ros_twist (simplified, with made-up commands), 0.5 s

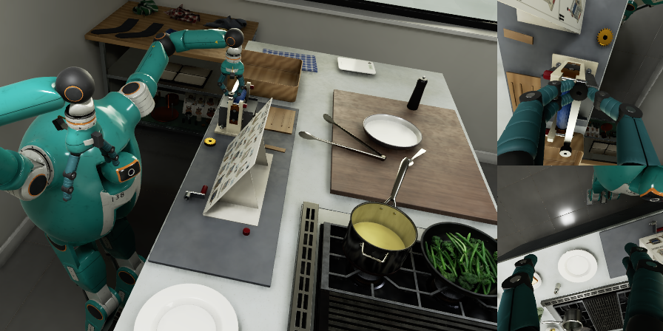R 277 -265 405, 0 0 -100, 0 100 0, 126, tips 0 -75 146, 12 74 147, -12 74 147. L 225 586 213, 1 3 -100, -92 -39 -3, 17, tips 0 18 145, 12 -16 146, -12 -17 146. Base. Camera 870 -828 1078, -27 73 -62, 90 42 10

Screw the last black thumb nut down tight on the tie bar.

right_twist: {linear: {x: 0.000, y: 0.000, z: 0.000}, angular: {x: 0.00, y: 0.00, z: 0.00}}
right_gripper: {position: 0.126}
right_thumb: {thumb_x: 0.000, thumb_y: 0.000, thumb_z: 0.000}
right_index: {index_x: 0.000, index_y: 0.000, index_z: 0.000}
right_middle: {middle_x: 0.000, middle_y: 0.000, middle_z: 0.000}
left_twist: {linear: {x: 0.002, y: 0.000, z: 0.001}, angular: {x: -0.04, y: 0.02, z: 0.69}}
left_gripper: {position: 0.027}
left_thumb: {thumb_x: 0.000, thumb_y: 0.033, thumb_z: 0.009}
left_index: {index_x: 0.000, index_y: -0.025, index_z: 0.005}
left_middle: {middle_x: 0.000, middle_y: -0.028, middle_z: 0.008}
cmd_vel: {linear: {x: 0.000, y: 0.000}, angular: {z: 0.000}}
